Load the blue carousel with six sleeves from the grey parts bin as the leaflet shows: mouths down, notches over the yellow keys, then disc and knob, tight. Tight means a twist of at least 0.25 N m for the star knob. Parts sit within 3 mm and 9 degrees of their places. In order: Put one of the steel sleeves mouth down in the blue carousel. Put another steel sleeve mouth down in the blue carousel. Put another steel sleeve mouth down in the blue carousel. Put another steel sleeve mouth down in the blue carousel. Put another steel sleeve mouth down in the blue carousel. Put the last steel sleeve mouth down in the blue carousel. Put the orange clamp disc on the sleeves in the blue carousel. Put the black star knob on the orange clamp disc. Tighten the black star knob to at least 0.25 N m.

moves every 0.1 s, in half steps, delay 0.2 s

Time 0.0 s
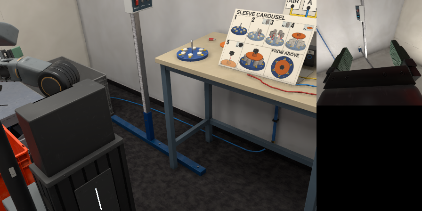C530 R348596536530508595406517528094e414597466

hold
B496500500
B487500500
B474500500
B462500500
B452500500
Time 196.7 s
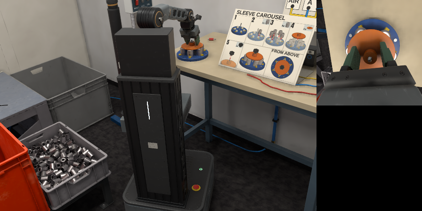C530 R533656690522590537586500449051e480593600

R508446503497496497500
R519440509494492492500
R542444517487486486500
R568452525481478480500
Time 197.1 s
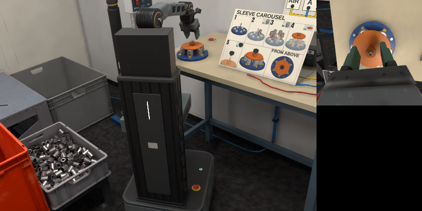C530 R534646690522591536587499450051e480593600

R590466533474472474500
R605480536468470472500
R615492535464468472500
R621502533462466473500
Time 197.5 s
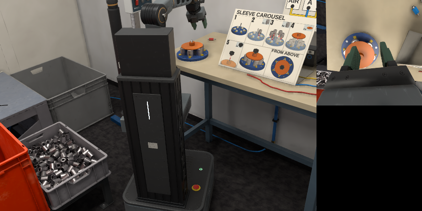C530 R548635695530591527592480466051e486591611

R619506529461466475500
R621510524460468478500
R623512519458468479500
R623512512457468481500
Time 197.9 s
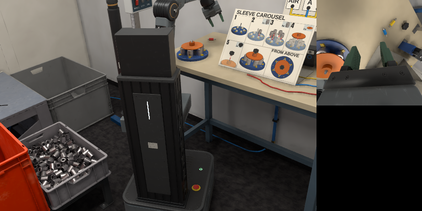C530 R574634702543590510590457499051e501592630

R622514506454470483500
R621516498451472486500
R618514486450474489500
R614518477449476492500
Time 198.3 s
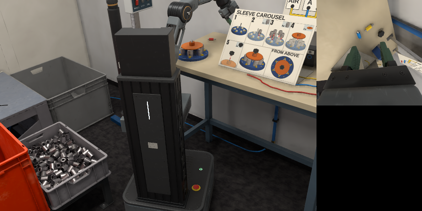C530 R598636705552585494582452531051e517602646

R608522467447478494500
R597526458446482497500
R582534452450488500500
R566544452456492504500
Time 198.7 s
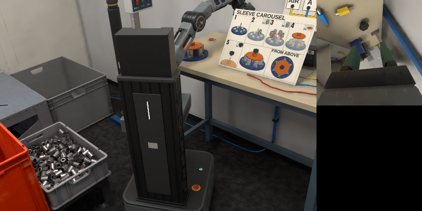C530 R623640701560576473570466562051e535619657

R549550462465494504500
R533556475477498501500
R516548487487500499500
R507542495
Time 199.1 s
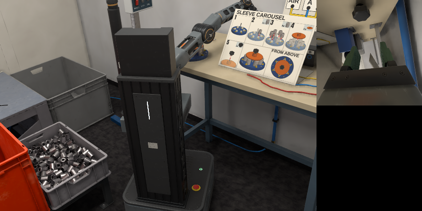C530 R641650689561563452565496576051e546636661

R502528499
hold
R500502500
R500500500
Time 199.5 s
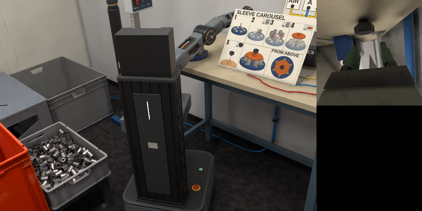C530 R643659688561560448565500576051e546637661

hold
R499504498500502500500
R499516498500506500500
R499526498500508500500
R499530498497508499500
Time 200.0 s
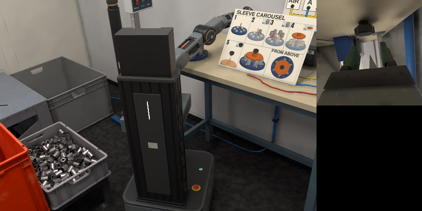C530 R643659687561560448565500576051e546637661

R499528498
R500526500500502500500
R499522498
R502518499
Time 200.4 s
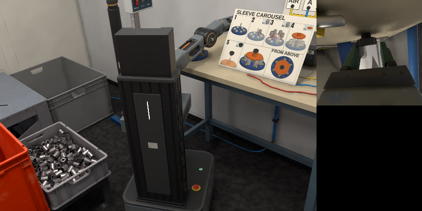C530 R643665687558559444569500573051e548641662

R500510500
hold
hold
hold
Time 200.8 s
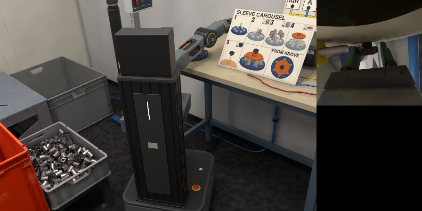C530 R643669687558559444569500572051e548641662

hold
R500500500500500500460
R500500500500500500460
R500500500500500500460
hold
R500500500500500500460
R500500500500500500463
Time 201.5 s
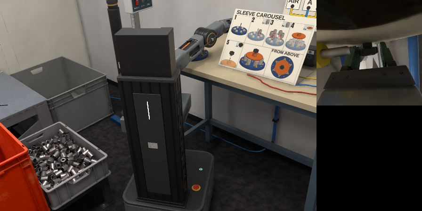C530 R643669687558560444569500572045e548641662

hold
hold
R500492500
R500476500
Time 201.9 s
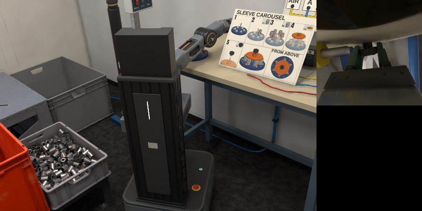C530 R643669687558560444569500572036e548641662

R496460502502500499500
R489448505506502499500
R473450518516508502500
R451464538528516503500
